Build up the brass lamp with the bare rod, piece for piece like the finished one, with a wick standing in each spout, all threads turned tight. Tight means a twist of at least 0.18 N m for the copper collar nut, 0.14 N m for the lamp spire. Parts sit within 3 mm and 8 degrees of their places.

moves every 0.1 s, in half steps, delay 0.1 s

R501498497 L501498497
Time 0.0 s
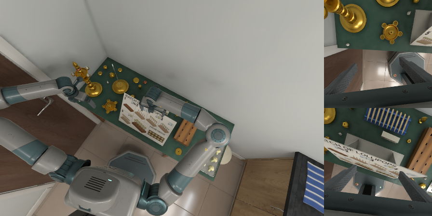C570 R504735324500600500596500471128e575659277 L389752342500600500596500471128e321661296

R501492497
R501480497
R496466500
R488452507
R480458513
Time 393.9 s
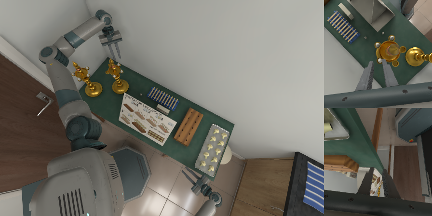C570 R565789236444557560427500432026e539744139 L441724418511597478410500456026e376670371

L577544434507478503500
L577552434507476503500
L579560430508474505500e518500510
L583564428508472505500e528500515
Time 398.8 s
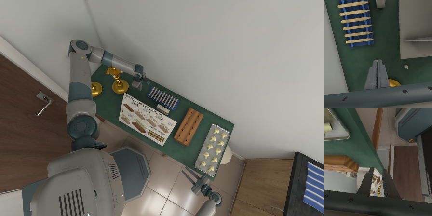C570 R566789236444557560427500432026e539744139 L478779389500600501454501411002e406669383

L489346502
L487346506
L483348515e462496484
L481350526498502501500e471498487
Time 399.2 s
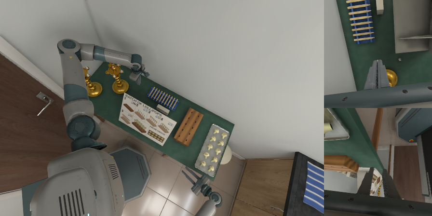C570 R566789236444557560427500432026e539744139 L477755390501600500454501411002e396666380

L474360546498506501500e477502489
R499498498 L468372567500512500500e484500493
L461396592501516502500e491500496
L452420609501518502500
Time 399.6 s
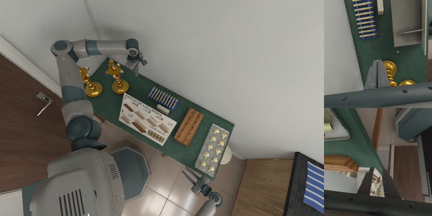C570 R566789236444557560427500432026e539745139 L473734398501600500451500413002e390666378

L437442616501518502500
L422456609501520502500
L400464585503520501500
L381468554503520501500
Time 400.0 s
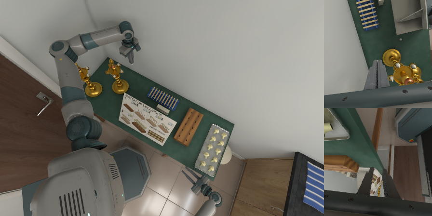C570 R566789236444557560427500432026e539745139 L464725415500600499443500418002e388666378

L369470520503518501500e424520460
L368474492500518500500e417526453
L380480477500516500500
L395486471498514501500
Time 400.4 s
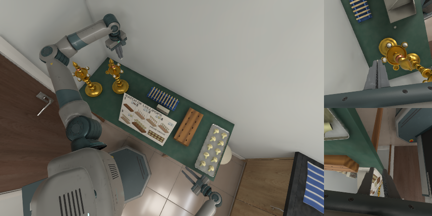C570 R565789236444557560427500432026e539745139 L444721419501600500435501424002e377669372

L409494474499512503500e435492455
L420502477499510503500e441482457
L431518486500510500500e448472461
L442534493500508500500
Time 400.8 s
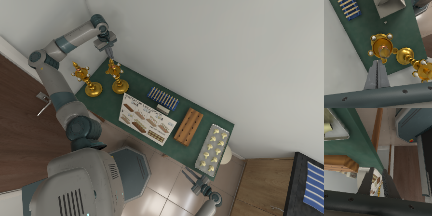C570 R566789236444557560427500432026e539745139 L430720416500600500430500429002e366669364

L460544499500506500500
L477542500500504500500
L488528500
hold
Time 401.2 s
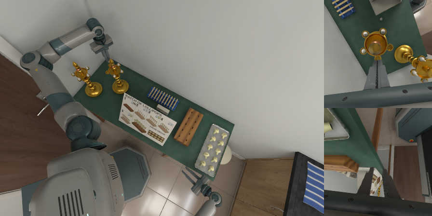C570 R565789236444557560427500432026e539745139 L424727416500600500427500431002e361667360

hold
hold
hold
L501506497
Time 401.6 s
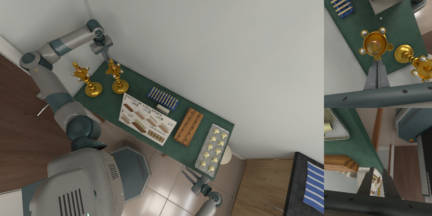C570 R566789236444557560427500432026e539745139 L424728416500600500427500432002e360667359

L502516499
L502530499
L499540498
L499542498
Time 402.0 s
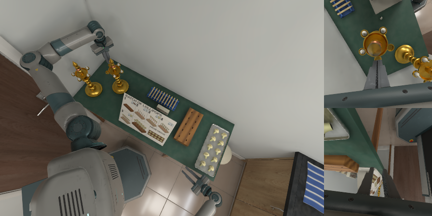C570 R566789236444557560427500432026e539745139 L424731416500600500427500431002e360667360

L498534497
L498524497502500499500
L498516497
L498510497
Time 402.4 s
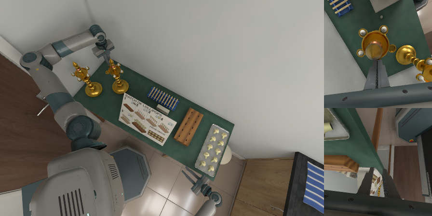C570 R566789236444557560427500432026e539745139 L424737416500600500427500432002e360667360

L499504498500500500518
hold
hold
hold
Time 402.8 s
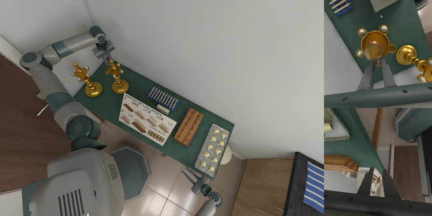C570 R566789236444557560427500432026e539745139 L424738416500600500427500432020e360667359

L500498496
hold
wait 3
Le501490502
Le502474503
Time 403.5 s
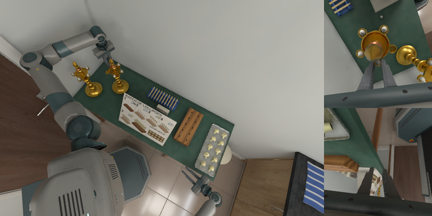C570 R566789236444557560427500432026e539745139 L424738416500600500427500432020e360667360

Re499498503 Le504458502
Le504452502
Le508450505
Le510446505
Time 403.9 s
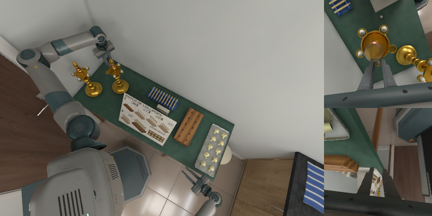C570 R566789236444557560427500432026e539744139 L424738416500600500427500431020e360662360

Le509448504
Le512446504
Le515446505
Le518446506
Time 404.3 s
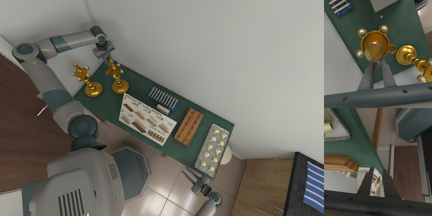C570 R566789236444557560427500432026e539745139 L424738416500600500427500432020e362654360

Le517448504
Le519448505
Le518450503
Le521450504
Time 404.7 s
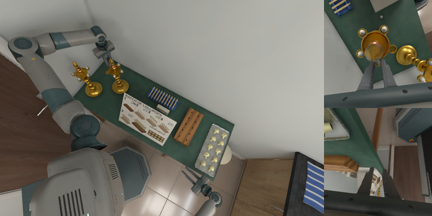C570 R566789236444557560427500432026e539745139 L424738416500600500427500432020e364646361

Le524450504
Le526450505
Le529450506
Le528450504
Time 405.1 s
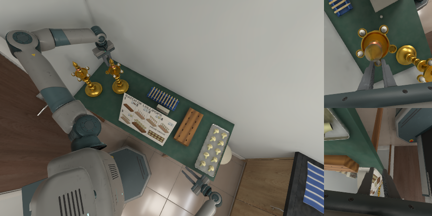C570 R566789236444557560427500432026e539745139 L424738416500600500427500432020e367638361

Le531452504
Le534452505
Le534456505
Le535454504
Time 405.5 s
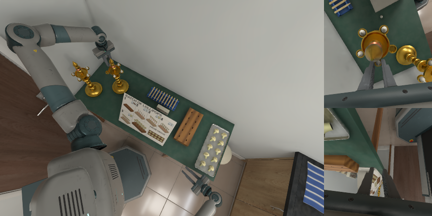C570 R566789236444557560427500432026e539745139 L424738416500600500427500432020e372630362

Le538456505
Le541456505
hold
hold
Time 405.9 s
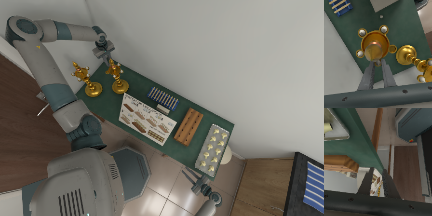C570 R566789236444557560427500432026e539745139 L424738416500600500427500432020e378623362

hold
hold
hold
L498490497
L498480497
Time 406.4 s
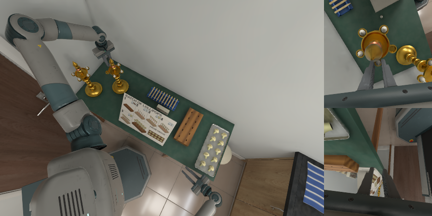C570 R565789236444557560427500432026e539745139 L424738416500600500427500432020e379621363

L498466497
L498454497500500500506
L500440496499496498500
L499432491497488495500e491472477
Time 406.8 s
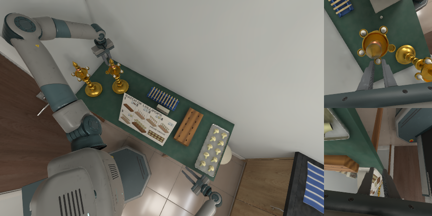C570 R566789236444557560427500432026e539745139 L424733416500600500427500431026e379619361

L500448474493480493500e488474477
L498476454491474489500e485478476
L495498442491472489500
L489508441491472489500
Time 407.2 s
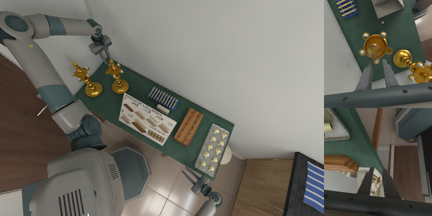C570 R566789236444557560427500432026e539745139 L424726412504600497435500424026e377615357

L486508443491474489500
L483508445491476489500
L479508440493472488500
L477510432492468486500
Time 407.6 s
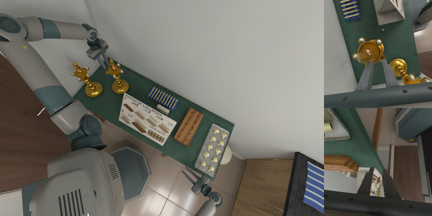C570 R566789236444557560427500432026e539745139 L422728404510599494446500416026e373613353

L478512422491462482500
L481512415490458480500
L494514410492456479500e458486446
L513514410491454477500e466486453
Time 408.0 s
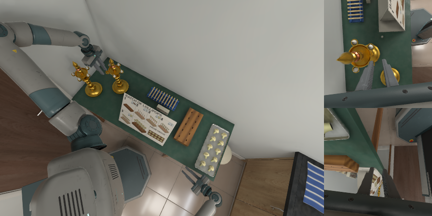C570 R566789236444557560427500432026e539745139 L419730392521597493464501407026e366611345

L537516419494454478500
L560516430494452475500
L579516445497452476500
L591518458499452475500
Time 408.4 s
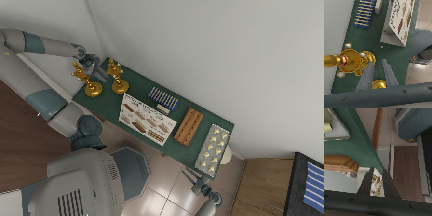C570 R566789236444557560427500432026e539745140 L425733380534594497489500401026e362609339

L599530467500454477500
L600546471501456476500
L591572472502464480500
L576596474502474485500e602550616
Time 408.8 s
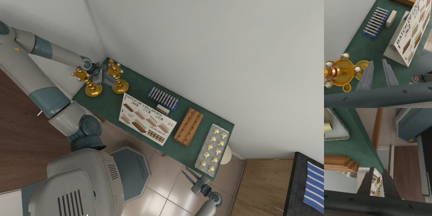C570 R566789236444557560427500432026e539745140 L440739375545589507514501401026e368608345

L553616479e591582618
L533626482500492496500e572606606
L517626485
L508622486
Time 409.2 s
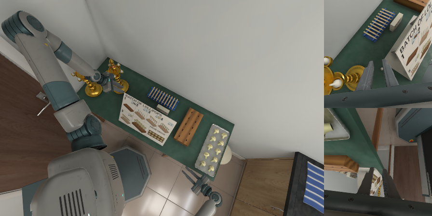C570 R566789236444557560427500432026e539745139 L449756373549587511522500402026e382617362

L503614489
L501608490
L500608493
L500608493
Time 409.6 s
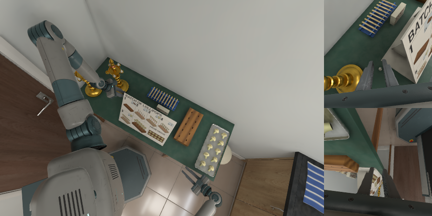C570 R565789236444557560427500432026e539745139 L450775371549587511523499403026e388635373

L499594494
L500570496
L498542497
hold
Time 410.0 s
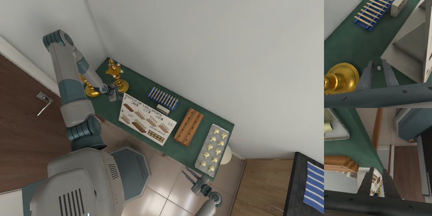C570 R566789236444557560427500432026e539745139 L451789371549587511523499403026e391650378

hold
hold
hold
hold
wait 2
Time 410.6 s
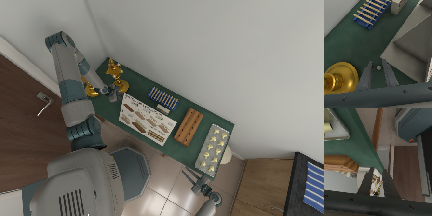C570 R566789236444557560427500432026e539745139 L451791371549587511523500403026e392653378

L497498499
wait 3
L499508498
L499520498
L499536498
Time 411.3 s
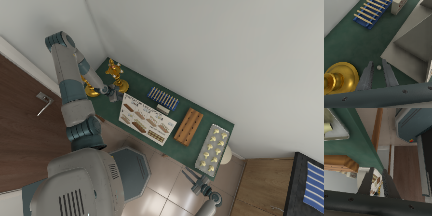C570 R566789236444557560427500432026e539745139 L450791371549587511523500403026e392653378

L499548498
L499546498
L499538498
L499526498
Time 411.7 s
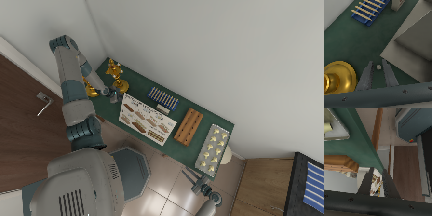C570 R566789236444557560427500432026e539745139 L451798371549587511523500403026e393659379

L497518499
hold
L498506497
hold
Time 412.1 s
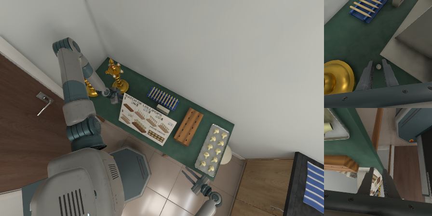C570 R566789236444557560427500432026e539745139 L451801371549587511523500403026e394663380

hold
hold
L497498499502500499474
hold
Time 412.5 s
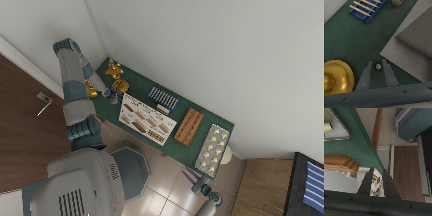C570 R566789236444557560427500432026e539745139 L451802371549587511523500403025e394664380

hold
L499498498
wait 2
L499490498
L499480498
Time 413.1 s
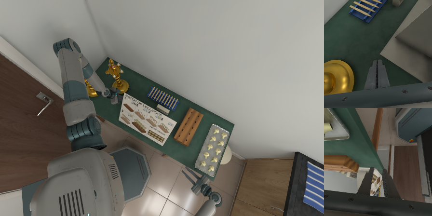C570 R566789236444557560427500432026e539745139 L450802371549586512523500403002e394664380

L499460498
L498438497e483442492
L498412497
L497392499
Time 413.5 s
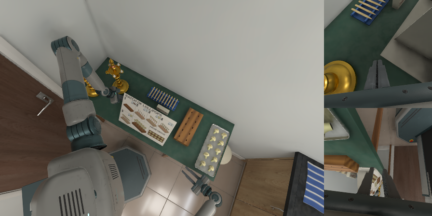C570 R566789236444557560427500432026e539745139 L450797371549586512523500403002e393659379

L497388499
L497392499
L497398499
L498402501e478406464
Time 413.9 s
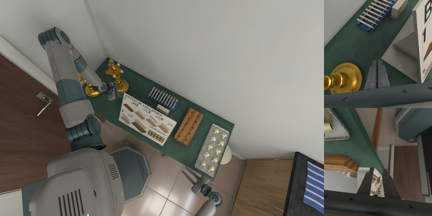C570 R565789236444557560427500432026e539744139 L450781371549587512523500403002e390643376

L498396501e476402456
L497390499e473398449
L496378500500504500500e466390434
L494372501500510500500
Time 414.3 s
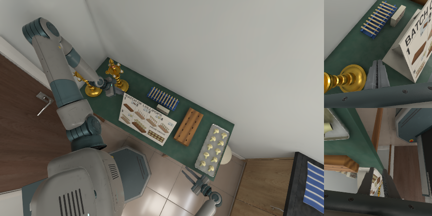C570 R565789236444557560427500432026e539745139 L450766372549587512523500403002e387628370

L495374503499522498500
L492382502499534498500
L486394504500544500500
L481402507500548500500e387518415
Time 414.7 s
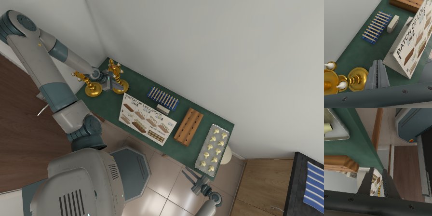C570 R566789236444557560427500432026e539745139 L450746373550586507514500401002e377613356

L475410513500550500500
L474416518500550500500
L466428525500552500500
L460442534500552500500
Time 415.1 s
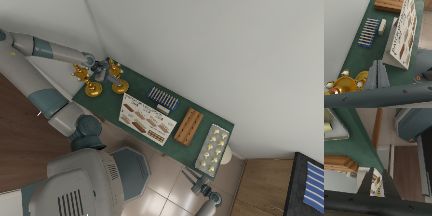C570 R565789236444557560427500432026e539745139 L446732375550587494488501401002e360617344

L452456541498552501500
L449464548498552501500e491548520
L446468550500552500500e503542528
L445470552500550500500e511536533
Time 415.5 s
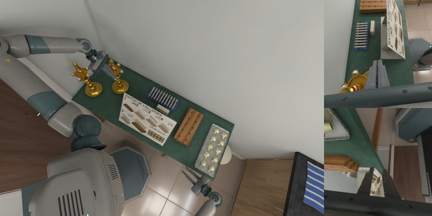C570 R565789236444557560427500432026e539745140 L440724381546587481461500408002e354626343

L444472553500550500500e519532538
L442474555500550500500
L442478555500548500500
L444490553500546500500
